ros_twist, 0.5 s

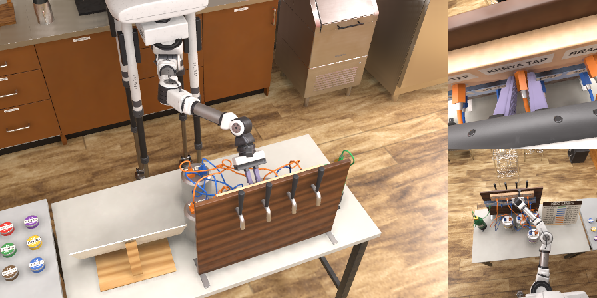R 1044 85 1111, 68 0 -74, 0 -100 0, 17. Base. Camera 2066 -445 2450, -66 26 -71, 36 93 1

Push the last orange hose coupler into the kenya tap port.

twist: {linear: {x: 0.000, y: 0.000, z: 0.000}, angular: {x: 0.00, y: 0.00, z: 0.00}}
gripper: {position: 0.036}
cmd_vel: {linear: {x: 0.000, y: 0.000}, angular: {z: 0.000}}
